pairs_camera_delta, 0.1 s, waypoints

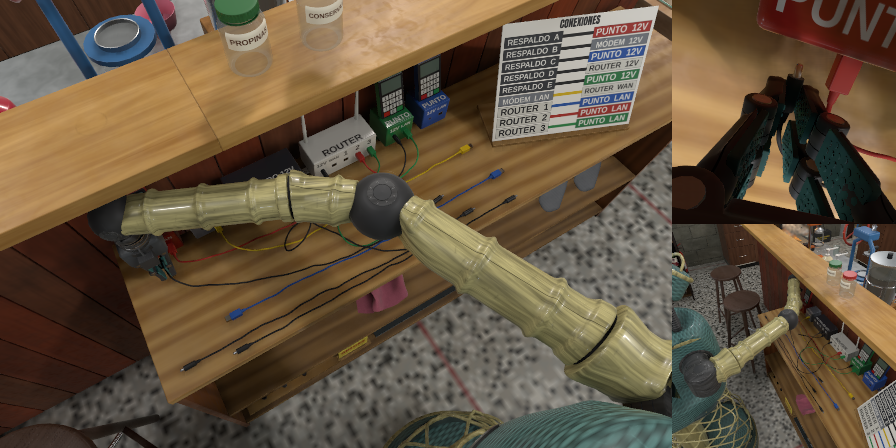R -392 96 1000, 4 47 88, 87 -45 21, 10. Base. Camera 958, -3 -48 -88

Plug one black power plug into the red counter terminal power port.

position x=-12 y=-10 z=+7 grip=-10 | base forward=+0 left=+0 turn_left=+0.0
